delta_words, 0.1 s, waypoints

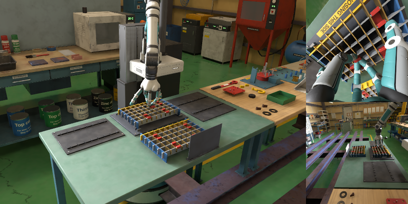R -2 611 1337, -3 100 6, 56 7 -82, 9, tips 0 -11 147, 98 -32 140, 8 11 147, -7 11 147, -97 -32 141. Base. Camera 703, 1 41 91, 100 -3 0

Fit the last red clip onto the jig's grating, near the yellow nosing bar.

R left 54 down 4 near 1 tipleft 1 close 9t501506497i500500500m499497499r501496498l500500500 B500501500
